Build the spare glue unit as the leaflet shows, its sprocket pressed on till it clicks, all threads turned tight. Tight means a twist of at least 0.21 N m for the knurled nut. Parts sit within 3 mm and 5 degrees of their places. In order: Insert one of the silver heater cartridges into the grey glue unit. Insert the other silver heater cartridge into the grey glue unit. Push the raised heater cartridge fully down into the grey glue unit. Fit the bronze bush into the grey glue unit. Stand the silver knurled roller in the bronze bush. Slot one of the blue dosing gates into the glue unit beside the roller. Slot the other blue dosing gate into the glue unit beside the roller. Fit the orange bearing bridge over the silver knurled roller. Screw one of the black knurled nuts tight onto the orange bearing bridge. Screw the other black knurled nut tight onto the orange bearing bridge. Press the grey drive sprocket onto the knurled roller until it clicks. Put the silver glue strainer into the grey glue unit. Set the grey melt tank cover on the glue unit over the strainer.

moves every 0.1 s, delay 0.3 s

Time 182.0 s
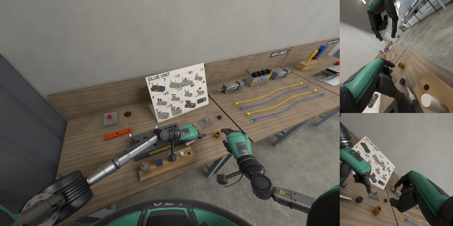C547 R560619325502572569484432572020t514523623i516571627m506544574r490541564l478539559e627560232 L534643338535588532410542485071t515511623i515395624m506456574r490460566l479461560e435597265 E498547

R482519514483494500500 L454477500505484496500
R482520515483493500500 L453478500505483496500
R482520515483493501500t500501500 L453479500505483496500
R482520515483493502500 L453480500504484496500
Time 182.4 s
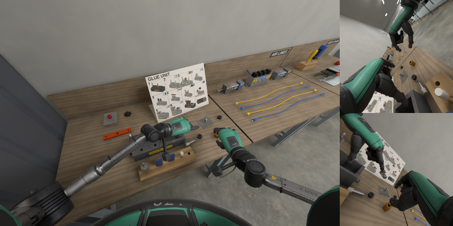C547 R553628330498586551477450583018t515524624i515570626m507544574r490540566l479539560e624567237 L518628338531584544416546472071t515511623i515395624m506456574r490460566l479461560e422598253 E498547

R482521515483493502500 L452480501504484496500e492502459
R482521515483492502500 L452479501504484495500e497502459
R482521515482492503500 L453479501504484495500
R482520515483493504500 L453480501504484496500
